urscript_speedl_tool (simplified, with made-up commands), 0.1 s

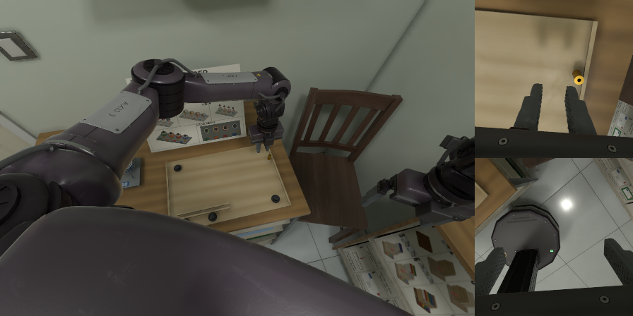R 343 432 132, 0 100 0, 93 0 -38, 110. L 95 630 434, 0 100 0, 97 0 22, 25. Base. Head 22 58. Camera 725, 0 85 53, 100 0 0

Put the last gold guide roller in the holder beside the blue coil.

right: speedl(in_tool([0.000, 0.008, 0.002, 0.00, 0.00, 0.00]), a=5)
right: rq_move(0)
left: speedl(in_tool([-0.003, 0.104, 0.098, 0.00, 0.00, 0.00]), a=5)
left: rq_move(197)
set_base([0.000, 0.000, 0.00])
set_head([0.00, 0.00])
